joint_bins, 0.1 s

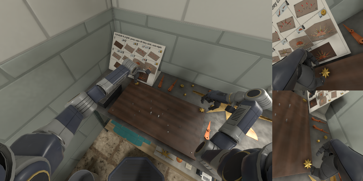R joints 45 27 2 84 35 -100 -67, 444 -425 92, 0 0 -100, 86 51 0, 21, tips 16 22 124, 15 72 125, 6 43 74, -10 40 66, -21 39 60. L joints -1 58 -54 43 29 -54 25, 674 -5 74, -1 1 -100, -97 25 2, 22, tips 15 -21 124, 15 -73 125, 6 -43 74, -10 -41 65, -22 -39 59. Torso joints 628. Base. Head 0 53. Camera 109 -1 681, 60 0 -80, 0 -100 0

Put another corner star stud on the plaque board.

128 128 128 128 128 128 128 55 128 128 128 128 128 128 128 128 128 128 128 128 128 128 128 128 125 128 126 128 135 125 59 128 128 128 128 128 128 128 128 128 128 129 128 128 128 128 128 128 128 128 128 128
